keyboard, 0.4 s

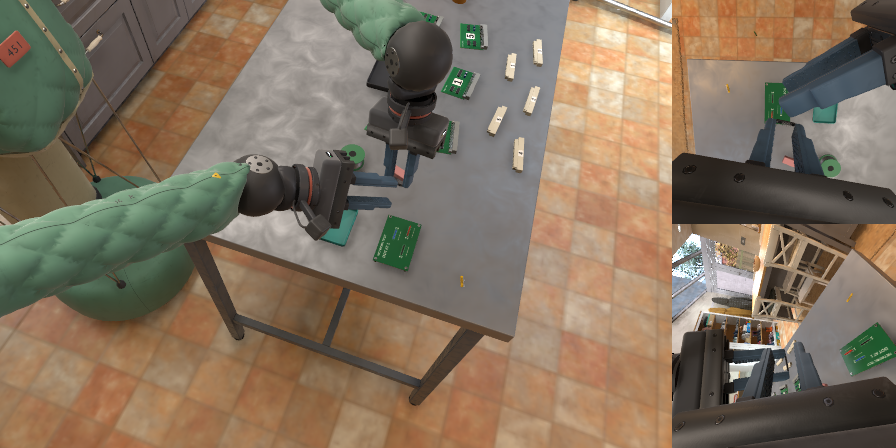R 93 620 431, 94 30 17, -18 85 -49, 26. L 119 631 472, -1 98 -21, -86 10 50, 22. Camera 830, 2 86 51, 100 -2 0

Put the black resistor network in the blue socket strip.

R> d1 f2 w3 L> r1 x3
